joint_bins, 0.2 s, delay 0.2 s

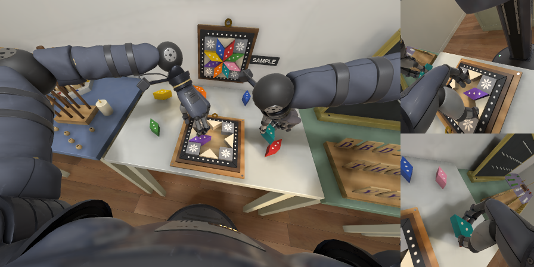R joints 114 34 -112 128 80 -103 145, 433 -177 113, 0 -1 -100, 57 -82 1, 30, tips 14 24 124, 23 68 126, 6 69 125, -10 42 56, -22 41 51. L joints 96 39 -97 104 129 -71 -70, 413 76 98, -1 1 -100, 61 79 0, 53, tips 15 -12 125, 24 -81 125, 6 -80 125, -10 -40 63, -21 -39 58. Torso joints 591. Base. Camera 121 10 491, 56 8 -83, 14 -99 0

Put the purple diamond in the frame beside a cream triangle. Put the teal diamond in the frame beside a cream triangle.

125 99 135 119 137 129 139 40 128 128 128 128 128 128 128 128 128 128 128 128 128 128 128 131 149 125 136 123 137 142 141 128 128 128 128 128 128 128 128 128 128 128 128 128 128 128 129 128 128 128
